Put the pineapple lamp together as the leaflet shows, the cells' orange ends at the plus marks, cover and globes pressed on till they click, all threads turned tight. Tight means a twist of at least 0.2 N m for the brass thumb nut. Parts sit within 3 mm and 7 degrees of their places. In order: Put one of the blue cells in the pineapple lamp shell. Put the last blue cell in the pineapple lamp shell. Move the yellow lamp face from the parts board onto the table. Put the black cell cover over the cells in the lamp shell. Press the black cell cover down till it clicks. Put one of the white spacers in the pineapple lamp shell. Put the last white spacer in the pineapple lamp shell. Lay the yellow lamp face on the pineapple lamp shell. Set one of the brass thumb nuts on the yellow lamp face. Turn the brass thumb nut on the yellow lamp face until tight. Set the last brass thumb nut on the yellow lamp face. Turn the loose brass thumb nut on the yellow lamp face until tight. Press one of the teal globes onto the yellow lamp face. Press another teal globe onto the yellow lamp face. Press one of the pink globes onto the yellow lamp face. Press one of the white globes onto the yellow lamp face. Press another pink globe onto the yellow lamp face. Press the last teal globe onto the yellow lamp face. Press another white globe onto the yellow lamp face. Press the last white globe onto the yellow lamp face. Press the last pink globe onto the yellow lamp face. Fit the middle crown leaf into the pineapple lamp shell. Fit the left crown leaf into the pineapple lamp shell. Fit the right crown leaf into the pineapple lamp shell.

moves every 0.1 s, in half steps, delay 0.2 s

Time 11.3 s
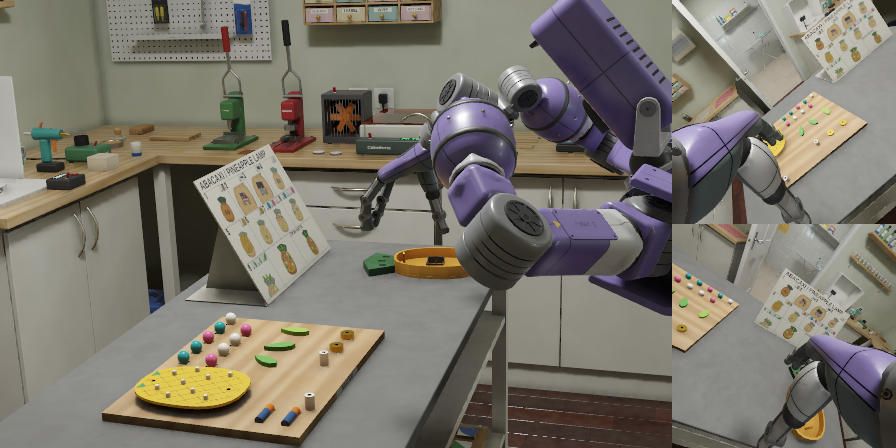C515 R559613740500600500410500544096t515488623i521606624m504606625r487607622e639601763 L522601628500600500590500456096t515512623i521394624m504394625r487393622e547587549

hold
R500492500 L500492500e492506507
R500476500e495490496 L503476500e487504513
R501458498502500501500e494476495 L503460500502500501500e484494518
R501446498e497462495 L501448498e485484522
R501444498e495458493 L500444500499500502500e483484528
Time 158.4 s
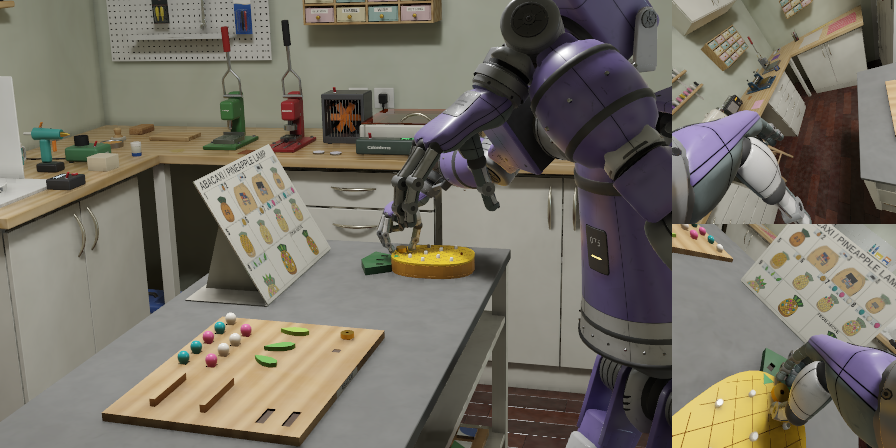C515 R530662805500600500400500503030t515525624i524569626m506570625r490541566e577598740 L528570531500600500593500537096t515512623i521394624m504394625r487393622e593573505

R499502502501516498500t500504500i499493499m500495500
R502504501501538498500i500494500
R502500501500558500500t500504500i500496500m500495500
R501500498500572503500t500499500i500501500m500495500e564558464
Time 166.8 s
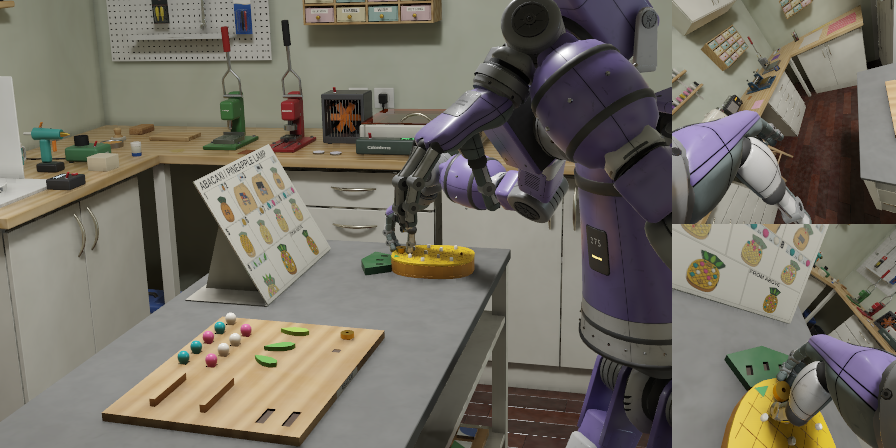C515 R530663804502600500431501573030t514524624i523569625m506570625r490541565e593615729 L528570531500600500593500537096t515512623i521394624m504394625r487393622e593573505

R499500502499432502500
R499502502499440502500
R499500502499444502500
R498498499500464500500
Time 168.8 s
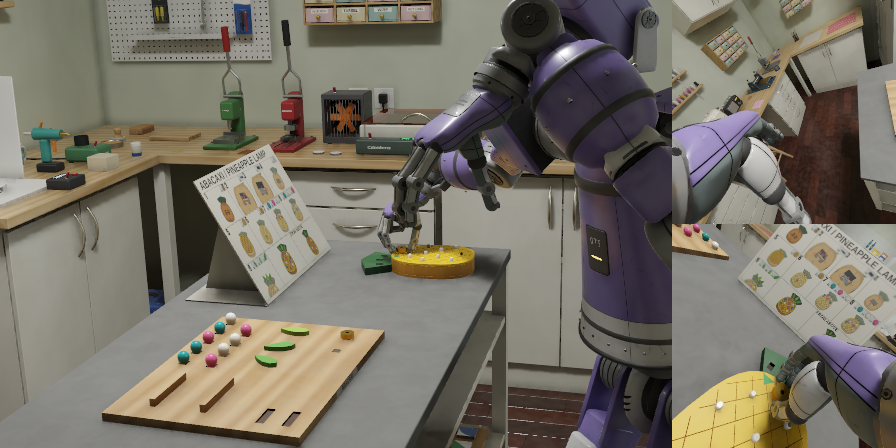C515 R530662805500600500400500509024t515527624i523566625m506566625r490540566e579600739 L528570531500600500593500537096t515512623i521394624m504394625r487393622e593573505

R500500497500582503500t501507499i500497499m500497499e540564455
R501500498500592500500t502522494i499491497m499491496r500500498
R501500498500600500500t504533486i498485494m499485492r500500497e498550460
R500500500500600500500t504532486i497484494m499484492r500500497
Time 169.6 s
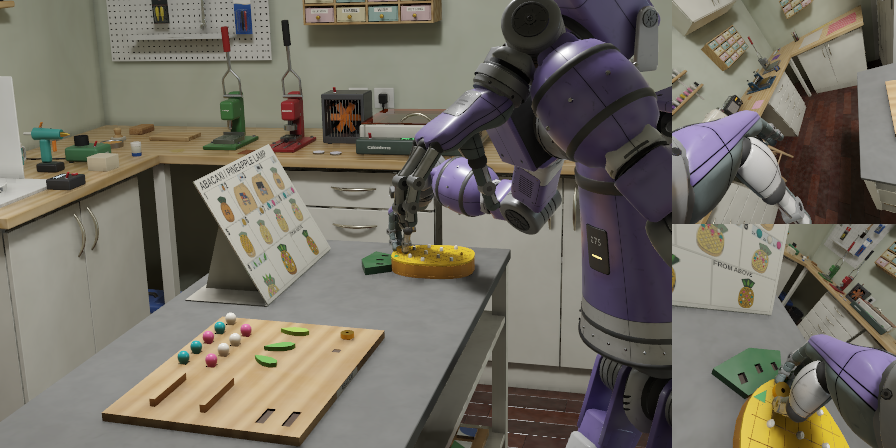C515 R530663804499600500470500596015t515532623i524563625m505562625r490540562e588621725 L528570531500600500593500537096t515512623i521394624m504394625r487393622e593573505

R498500499500606497500t503521492i496488495m500489495r500501497
R498500499500602497500t502519494i497490497m500490496
R498498499498588499500t502517494i498490497m500491496r500501498
R498500499498574499500t502517495
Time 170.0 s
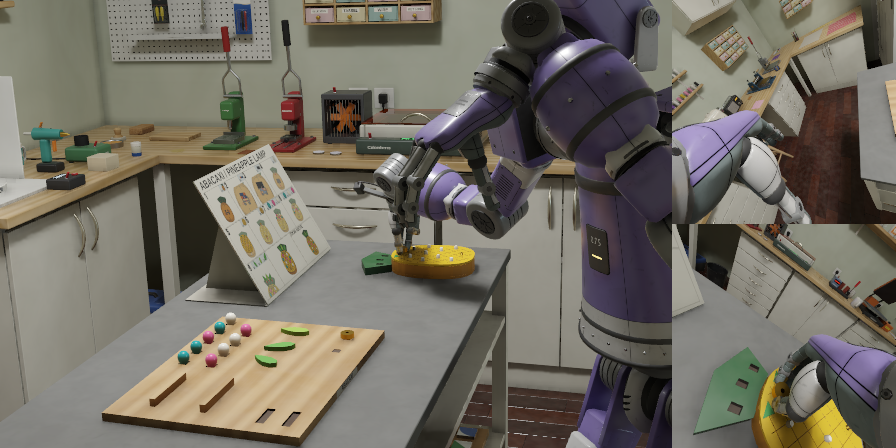C515 R530663804498600500534500594016t515531624i524563625m506562625r490541559e570620724 L528570531500600500593500537096t515512623i521394624m504394625r487393622e593573505

R498500499498564499500t502516495r500501499
R500498497498544499500t503518494i498488496m499489496r500501499
R501498498497520500500
hold
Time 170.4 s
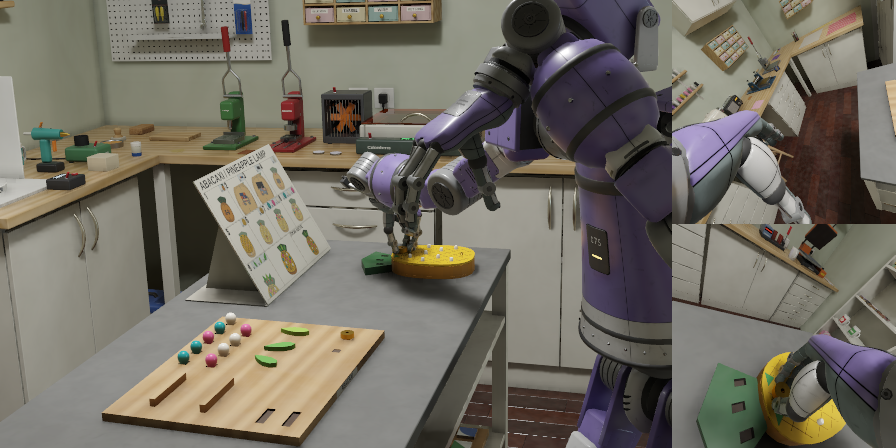C515 R530663804499600501584500555017t514531624i524563625m507563625r490542556e552607728 L528570531500600500593500537096t515512623i521394624m504394625r487393622e593573505

hold
hold
hold
hold
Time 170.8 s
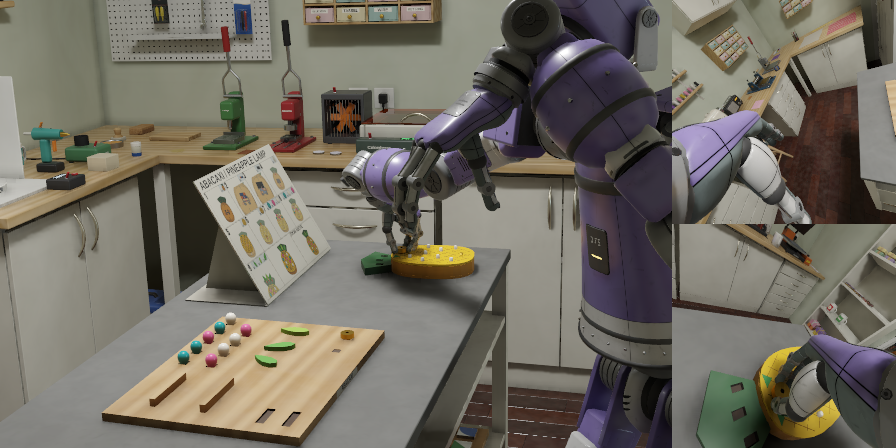C515 R530663804499600500588501547016t516531624i524563625m505561625r490543556e549603729 L528570531500600500593500537096t515512623i521394624m504394625r487393622e593573505

R501498498
Rt501519494m500491496
hold
hold
R500498500500496500500t500513497i499493498m500494498
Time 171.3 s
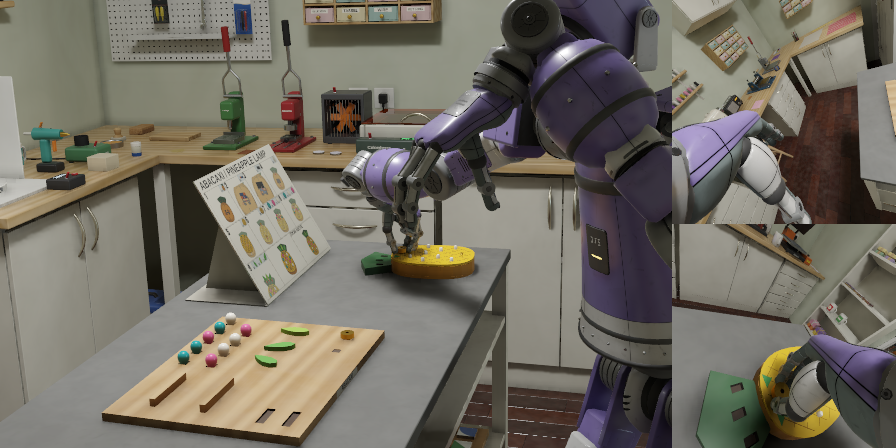C515 R530663804499600500588501547016t516531624i524563625m505561625r490543556e549603729 L528570531500600500593500537096t515512623i521394624m504394625r487393622e593573505

R500498500500486500500t500503499i500498499m500499499
R500498500500460500500t500499500i500501500m500501500
R500498500500436500500t500499500i500502500m500501500
R500498500500420500500t500498500i500502500m500502500
R500500500500404500500t500498500i500502500m500502500e601558485
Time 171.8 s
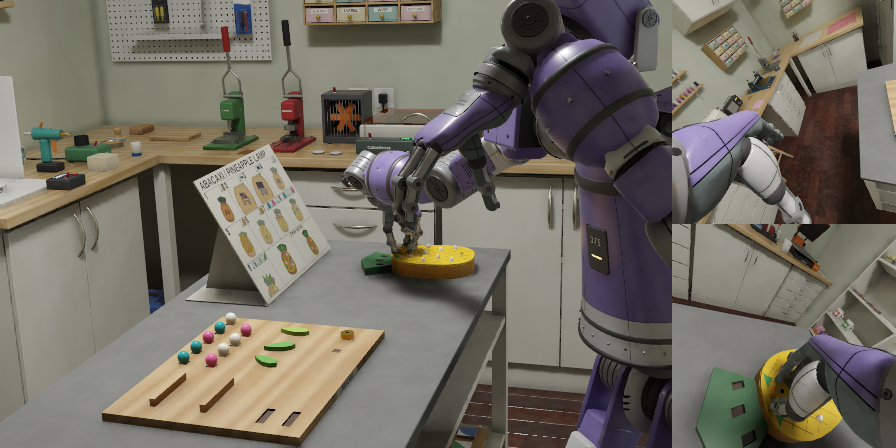C515 R530662804499600500582501558019t516529624i524564625m505563625r490543556e554609728 L528570531500600500593500537096t515512623i521394624m504394625r487393622e593573505

R502502501500388500500t500495500i500504500m500506500r500499503
R502500501500382500500t499496500i499503500m501505500r500498506
R499498502499380502500t499498500r500497506
R499500502499380502500r500499506
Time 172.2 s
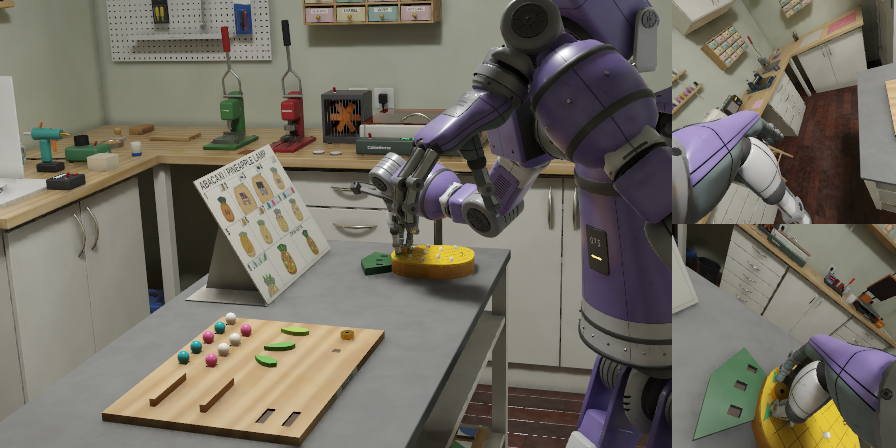C515 R530662804501600499528500596025t516526624i524567625m505566626r490543556e573621724 L528571531500600500593500537096t515512623i521394624m504394625r487393622e593573505

R500500503500384503500r500500504
R502500501500388503500r500500503
R500500503499396504500
R499500502498412503500r500500501
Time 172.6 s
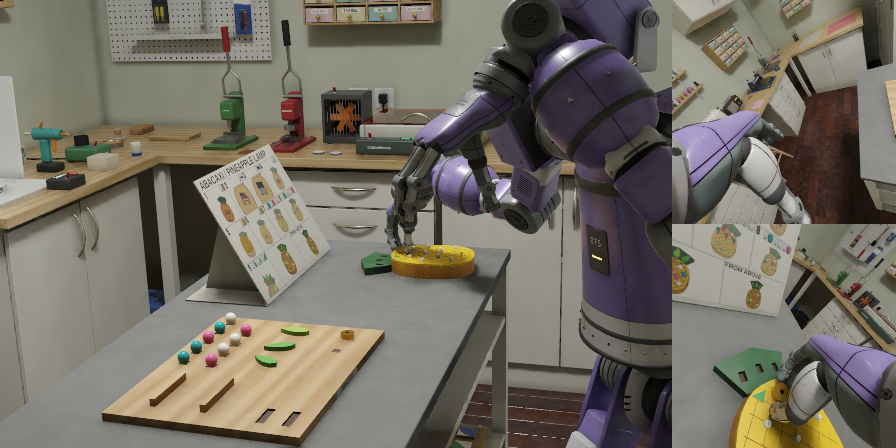C515 R530662804502600500455501589030t515524624i523569625m506570626r490540563e590619727 L528570531500600500593500537096t515512623i521394624m504394625r487393622e593573505

R496500502499428502500e466448537
R497500500499438502500
R500500503500442500500
R500498500500454500500
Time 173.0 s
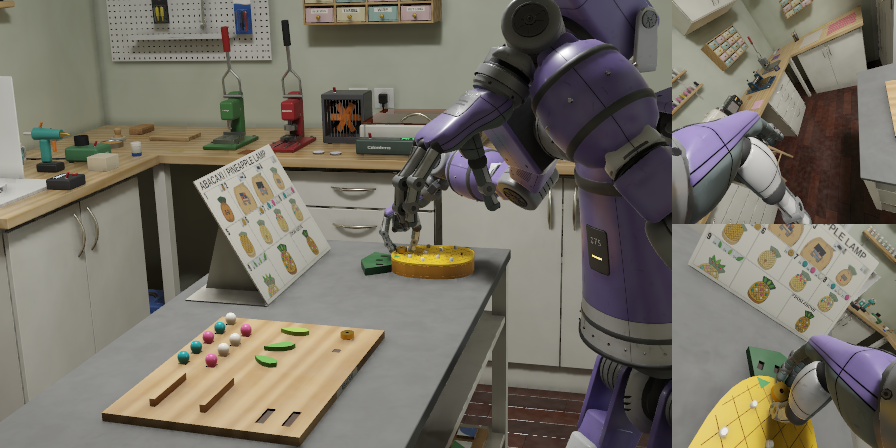C515 R530662804501600500406500534030t515524624i523569625m506570626r490540566e588608734 L528570531500600500593500537096t515512623i521394624m504394625r487393622e593573505

R498498499500476500500
hold
hold
hold
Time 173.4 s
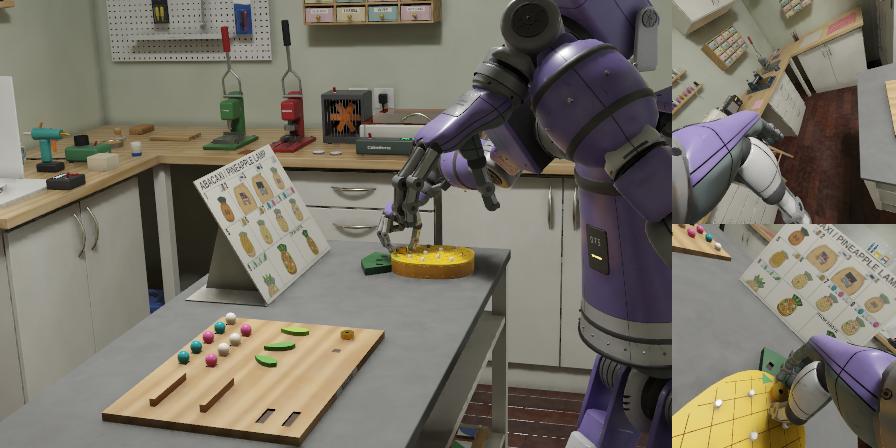C515 R530662805500600500400500505030t515524624i523569625m506570626r490540566e578599739 L528570531500600500593500537096t515512623i521394624m504394625r487393622e593573505

hold
hold
R499502502
hold
hold
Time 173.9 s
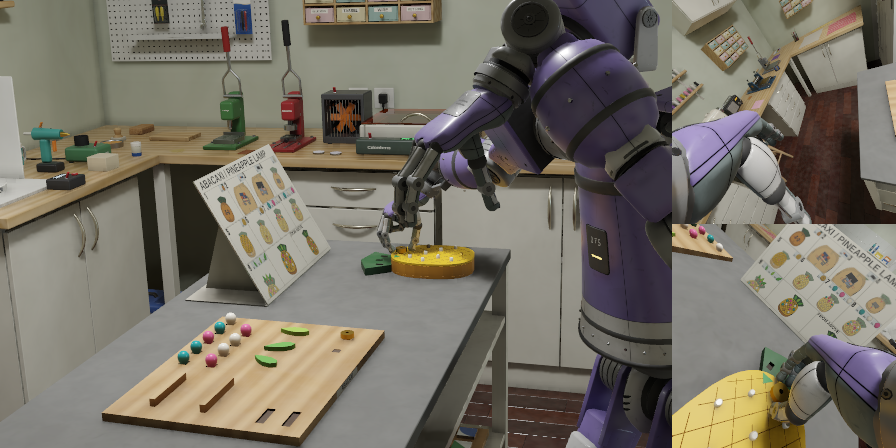C515 R530662804500600500400500504030t515524624i523569625m506570626r490540566e577599739 L528570531500600500593500537096t515512623i521394624m504394625r487393622e593573505

hold
R501500498500506500500t500505500i500495500m500494500
R501500498500516500500
R502502497500538500500t500505500i500495500m500494500
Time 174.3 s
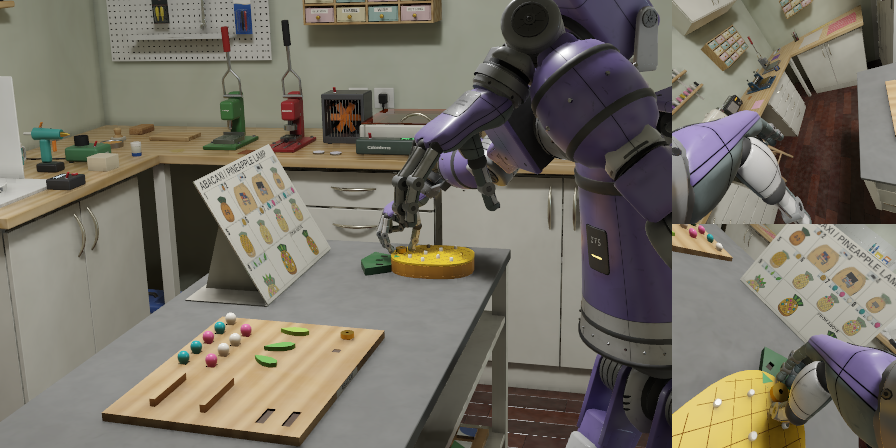C515 R530662805500600500400500504030t515524624i523569625m506570626r490540566e576598740 L528570531500600500593500537096t515512623i521394624m504394625r487393622e593573505

R500500497500560500500t500505500i500495500m500495500e566562468
R500500497500572500500t501507498i500497499m500496498e543574452
R498500499499586502500t503520493i498490496m499491495r500500498e515580443
R500500500500600503500t505527489i498487495m499487493r500500497
